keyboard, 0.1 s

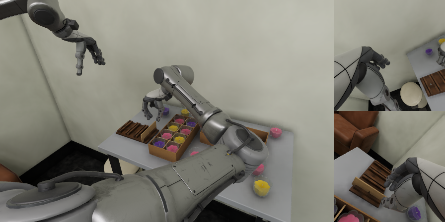R -85 454 703, -7 100 4, -88 -8 47, 24, tips 15 31 134, 25 70 135, 7 70 135, -11 43 71. L -300 226 726, 0 100 0, -33 0 -94, 104, tips 9 10 133, 25 -112 135, 6 -113 135, -11 -113 131. Base. Camera 1339, -3 52 85, 100 6 0

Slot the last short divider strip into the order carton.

R> a3 f5
